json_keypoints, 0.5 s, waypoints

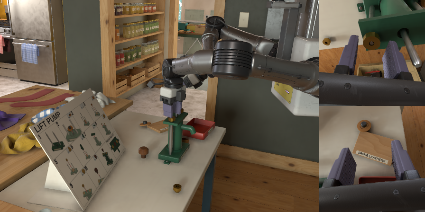R 494 -213 212, 75 -25 -62, -32 -95 0, 57. L 532 109 197, 0 1 -100, -63 -78 -1, 41. Base. Camera 534 1226 617, 4 -94 -33, -100 -5 3
{"right": {"points": [404.8, -182.9, 286.3, 506.7, -176.8, 212.3, 481.9, -250.0, 212.5]}, "left": {"points": [531.8, 108.0, 317.2, 513.1, 85.1, 197.0, 551.4, 132.4, 197.5]}, "base": [0.0, 0.0, 0.000]}

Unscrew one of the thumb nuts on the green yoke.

{"right": {"points": [404.7, -182.7, 286.4, 506.6, -176.5, 212.4, 481.8, -249.7, 212.5]}, "left": {"points": [531.8, 109.3, 295.3, 513.4, 85.4, 175.2, 551.6, 132.6, 175.4]}, "base": [0.2, -0.1, 0.000]}
